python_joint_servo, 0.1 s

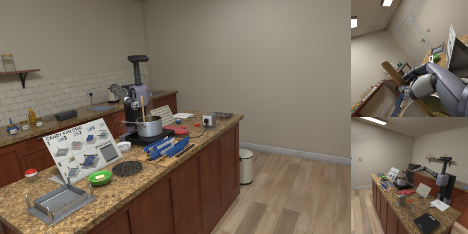R joints 125 43 27 70 -17 22 58, 739 -333 296, 86 50 -5, 50 -86 -4, 10, tips 15 24 105, 23 46 105, 7 46 105, -9 37 46. Torso joints 827. Base. Camera 2352 -1130 657, -80 54 -26, 58 81 -8
arm.servo_j([2.180, 0.750, 0.478, 1.230, -0.296, 0.385, 1.013])
arm.gripper.move(0.010)
arm.move_thumb(0.015, 0.024, 0.105)
arm.move_index(0.023, 0.046, 0.105)
arm.move_middle(0.007, 0.046, 0.105)
arm.move_ring(-0.009, 0.037, 0.046)
torso.move(0.827)
base.move(0.000, 0.000, 0.000)

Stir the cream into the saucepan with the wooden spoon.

arm.servo_j([2.109, 0.597, 0.473, 1.116, -0.176, 0.391, 1.013])
arm.gripper.move(0.000)
arm.move_thumb(0.019, 0.053, 0.093)
arm.move_index(0.018, 0.034, 0.100)
arm.move_middle(0.004, 0.033, 0.098)
